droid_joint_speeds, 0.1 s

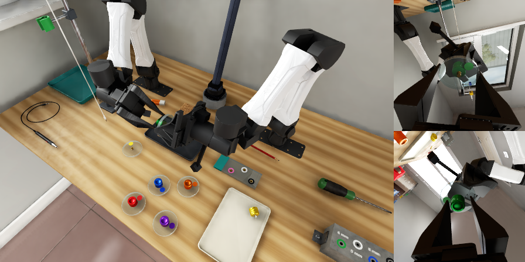R joints 24 5 135 -52 24 26, 335 1 184, 1 100 1, -91 0 41, 40. L joints 21 -2 143 -54 20 -21, 341 27 181, -1 -100 1, 92 -1 40, 69. Camera 618 311 634, -53 -35 -77, -54 84 -1

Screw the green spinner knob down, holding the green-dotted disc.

[0.12, -0.29, 0.28, 0.02, 0.12, -2.19, 0.47, -0.08, 0.24, -0.26, -0.04, -0.04, 2.24, 0.22]
